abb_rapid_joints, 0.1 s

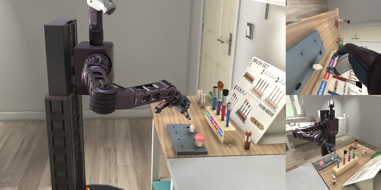R joints 71 78 -77 123 97 -36 -72, 460 -194 88, 65 6 -76, -8 100 0, 17, tips 13 19 104, 13 60 105, 5 36 62, -9 33 55, -18 33 50. Torso joints 558. Base. Camera 351 -1564 637, -5 95 -32, 100 6 1
MoveAbsJ [70.7,78.5,-76.5,122.9,97.1,-35.8,-71.6], vmax, fine, tool0;
g_MoveTo 16.5;
Set_thumb [12.6,18.9,104.2];
Set_index [13.1,59.7,105.0];
Set_middle [5.0,36.3,62.2];
Set_ring [-8.6,33.4,55.1];
Set_little [-18.1,32.7,49.9];
Set_torso [558.4];
Set_base [0.0,0.0,0.0];

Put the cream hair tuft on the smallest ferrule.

MoveAbsJ [64.8,83.3,-78.1,124.2,101.8,-27.8,-85.1], vmax, fine, tool0;
g_MoveTo 17.9;
Set_thumb [12.0,17.8,104.5];
Set_index [13.1,61.0,105.3];
Set_middle [4.9,36.5,62.3];
Set_little [-17.6,32.8,49.1];
Set_base [0.0,-0.1,0.0];
